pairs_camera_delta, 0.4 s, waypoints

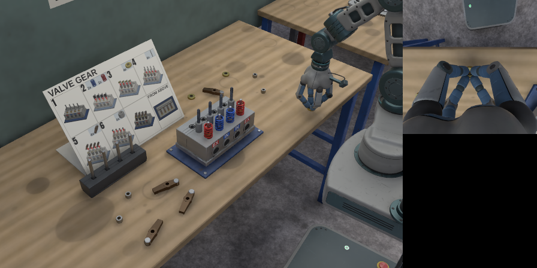R 400 -109 1547, 1 75 66, -100 3 -2, 11, tips 0 -16 155, 15 0 155, 0 14 155, -15 0 155. Base. Camera 996, -1 -75 -67

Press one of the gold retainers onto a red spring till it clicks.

position x=-60 y=-24 z=-62 rotation rx=+0.2 ry=-0.1 rz=-0.3 grip=-11 thumb thumb_x=+0 thumb_y=+7 thumb_z=-4 index index_x=-15 index_y=+0 index_z=-8 middle middle_x=+0 middle_y=-13 middle_z=-7 ring ring_x=+15 ring_y=+0 ring_z=-8 | base forward=+0 left=+0 turn_left=+0.0
